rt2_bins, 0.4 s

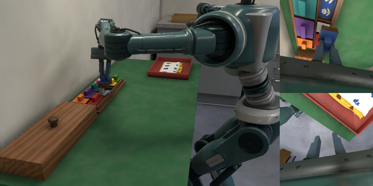R 328 -324 139, 0 0 -100, 93 -36 0, 31. L 484 293 112, -11 23 -97, -93 -38 1, 15. Base. Camera -250 1059 490, 54 -75 -40, -81 -58 0

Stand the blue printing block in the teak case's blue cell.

0 128 128 128 128 128 128 183 152 94 114 128 129 127 255 128 128 128
